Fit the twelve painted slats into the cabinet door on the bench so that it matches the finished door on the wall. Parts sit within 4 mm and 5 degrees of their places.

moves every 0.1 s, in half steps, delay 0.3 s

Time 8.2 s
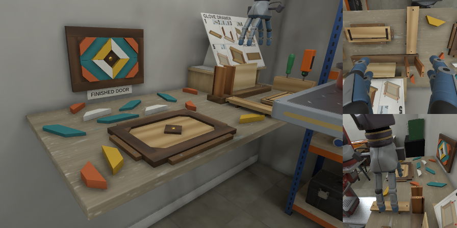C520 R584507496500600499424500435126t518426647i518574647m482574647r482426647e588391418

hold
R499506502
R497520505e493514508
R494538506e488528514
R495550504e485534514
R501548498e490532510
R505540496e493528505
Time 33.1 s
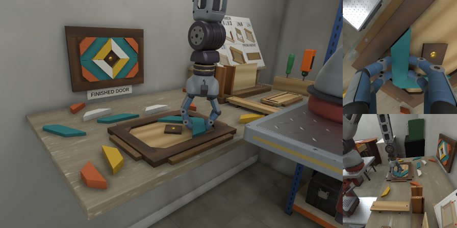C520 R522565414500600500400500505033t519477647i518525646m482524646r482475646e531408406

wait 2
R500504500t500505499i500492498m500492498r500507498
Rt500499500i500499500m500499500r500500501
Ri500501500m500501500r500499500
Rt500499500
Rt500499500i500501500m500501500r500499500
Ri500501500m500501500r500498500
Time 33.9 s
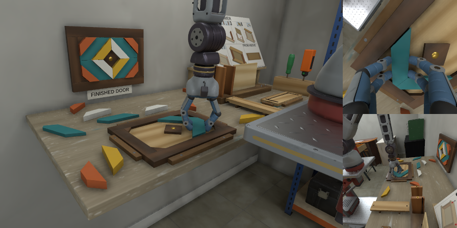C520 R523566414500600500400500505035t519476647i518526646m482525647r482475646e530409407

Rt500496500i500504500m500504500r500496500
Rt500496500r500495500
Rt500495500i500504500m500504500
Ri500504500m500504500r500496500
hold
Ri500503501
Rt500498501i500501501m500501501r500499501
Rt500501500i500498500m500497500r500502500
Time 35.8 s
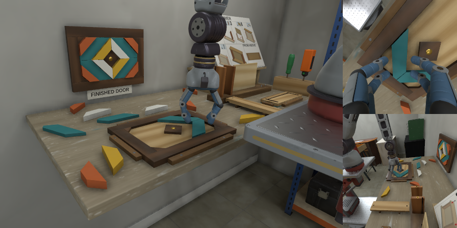C520 R522559415500600500400500507049t519467646i518533647m482532647r482468646e535403402

R378500527500542500500
R374498527502544501500
R374500527499544502500
R376500528499544502500
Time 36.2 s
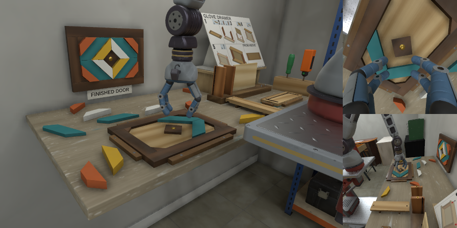C520 R504556418500600499404501527050t519467646i518533647m482533647r482467647e530404399

R376502528499544502500
R381504526502542501500
R392510523502538501500
R417514517502530501500
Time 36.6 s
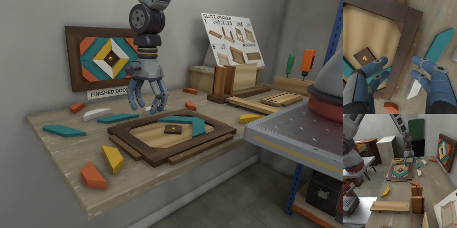C520 R479556424500600499416501555050t519467646i518533647m482533647r482467647e520412398

R442518513499520502500
R471518506499510502500
R488516505
R497510501
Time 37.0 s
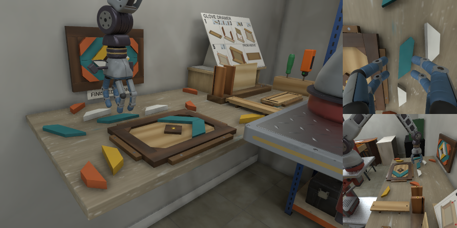C520 R458558429501600500433500575050t519467646i518533647m482533647r482467647e510422398

R500506500
hold
hold
hold
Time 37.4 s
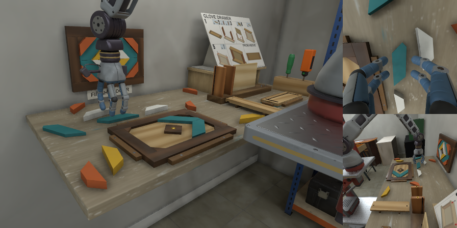C520 R453561430500600500437500578050t519467646i518533647m482533647r482467647e508427399

R503514502
R505524503500502500500
R508524502
R506512501
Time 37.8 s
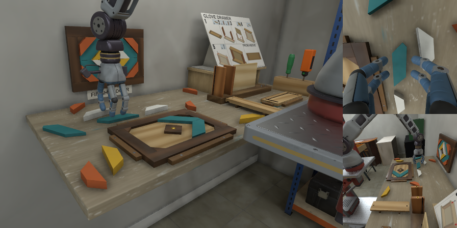C520 R454561430500600500437500577050t519467646i518533647m482533647r482467647e508427399

R503512502
R500516500
R500514500
R500510500
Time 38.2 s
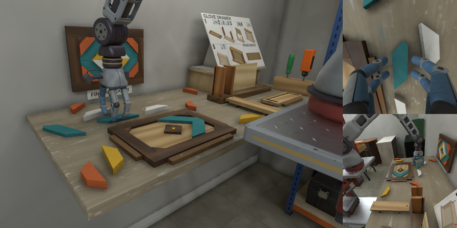C520 R455566430500600500437500578050t519467646i518533647m482533647r482467647e507429400

hold
hold
hold
hold
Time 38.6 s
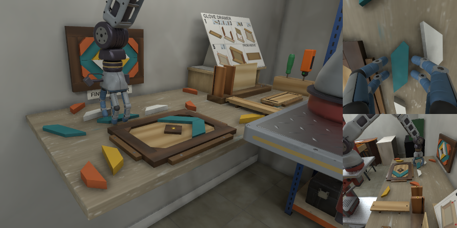C520 R455568430500600500437500578050t519467646i518533647m482533647r482467647e506430401

R500502500t500503500i500496500m500496500r500503500
Rt500505500i500495500m500495500r500505500
R500502500i500495500m500495500
Rt500505500i500495500m500495500r500505500
Rt500505500i500495500m500495500r500505500
Rt500505500i500495500m500495500r500505500
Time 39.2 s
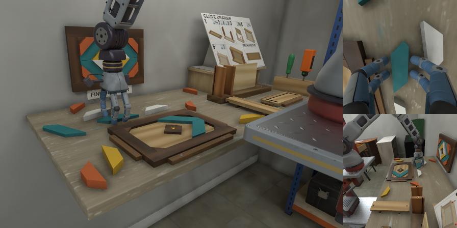C520 R455568430500600500437500578044t519470646i518530647m482530647r482469647e506431401

R500494500t500505500i500495500m500495500r500505500
R501484498t500499500i500499500m500498500r500505500
R501468498t500503499i500495499m500496499r500503499
R501458498500498500500t500507498i500489497m500490497r500508498
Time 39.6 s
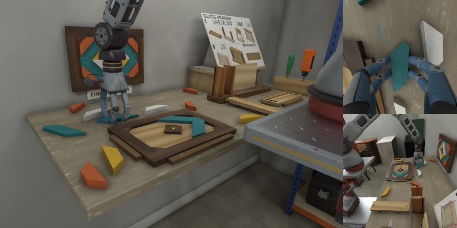C520 R455568430500600500437500578036t519475647i518526647m482526647r482473647e506431401

R509456492500490500500t500512497i500484495m500485495r500514496
R525464477500478500500i500484495m500484495r500515496
R549476455500458500500t500511496r500515495
R569488436500440500500
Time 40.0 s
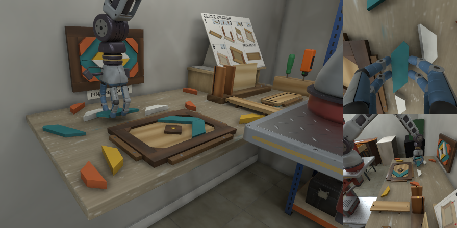C520 R456560430500600500436500576034t519476647i518525647m482524646r482475647e509425399

R585498420501426498500
R591502414501420498500i500484495r500514496
R585504420498426499500
R571508437498440499500
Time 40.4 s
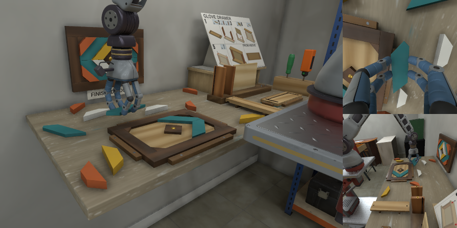C520 R466557420500600500415500553033t519476646i518525647m482524646r482475646e513418395

R545512459498462499500
R525514477500480500500
R509512492498492499500
R501510498
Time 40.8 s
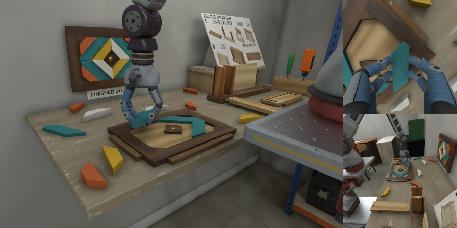C520 R482559404500600500400500507033t519476646i518525647m482524646r482475646e517409388

R499508502
hold
hold
hold
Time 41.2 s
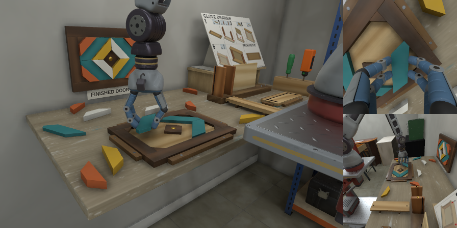C520 R484561403500600499400500503033t519476646i518525647m482524646r482475646e516410388

hold
R501504503500504500500
R502506504501506498500
R502508504
R500508500
R500510500
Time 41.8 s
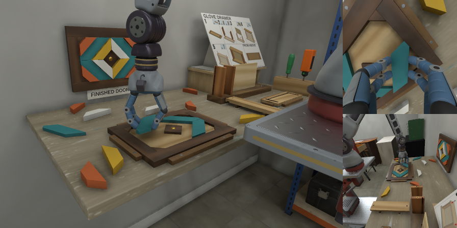C520 R484561404500600499400500505033t519476646i518525647m482524646r482475646e516411389

R500510500
hold
R502502501
R502504501
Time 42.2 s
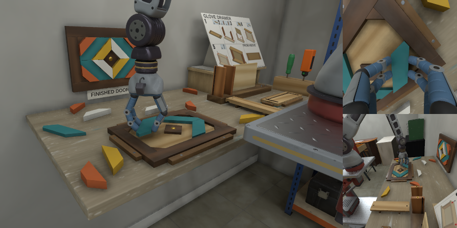C520 R484563404501600499400501506033t519476646i518525647m482524646r482475646e515412389

R500508500
R498510499
R498508499
R498506499
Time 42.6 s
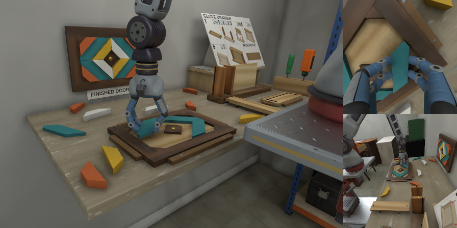C520 R484564404501600499400501506033t519476646i518525647m482524646r482475646e514413390

R498506499
R500504500
hold
hold
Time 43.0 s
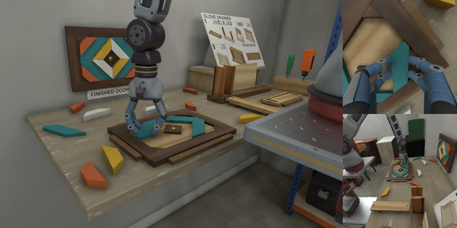C520 R484566404501600499400501506033t519476646i518525647m482524646r482475646e513414390

Rt500505499i500492498m500493498r500507498
Rt500499500i500499500m500499500r500501500
Ri500501500m500501500r500499500
hold
Rt500500499i500501500m500501500r500499500
Rt500499500i500502500m500502500r500499500
Rt500498500i500503500m500503500r500497500
Rt500498500i500504500m500504500
Rt500499500r500497500
Ri500504501
Rm500503501
